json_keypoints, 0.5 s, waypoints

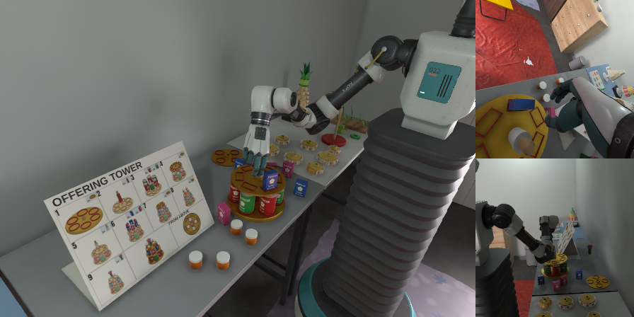R 483 -335 205, -1 -17 -99, 72 68 -12, 37, tips 15 21 125, 24 72 125, 6 73 126, -10 40 66, -22 39 60. Base. Camera 1141 183 721, -64 -58 -50, -70 71 6
{"arm": {"points": [483.5, -315.2, 323.8, 462.1, -354.8, 208.9, 503.1, -315.8, 202.0], "thumb": [14.7, 20.6, 124.9], "index": [23.9, 72.3, 125.3], "middle": [6.4, 73.0, 125.8], "ring": [-9.8, 40.4, 65.7], "little": [-21.7, 38.8, 59.9]}, "base": [0.0, 0.0, 0.000]}

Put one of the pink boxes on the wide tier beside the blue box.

{"arm": {"points": [565.8, -330.1, 268.6, 516.9, -368.4, 162.0, 572.4, -361.8, 149.6], "thumb": [14.5, 20.8, 124.9], "middle": [6.5, 73.0, 125.8], "ring": [-9.9, 39.8, 65.4], "little": [-21.5, 38.8, 60.0]}, "base": [0.1, 0.0, 0.000]}
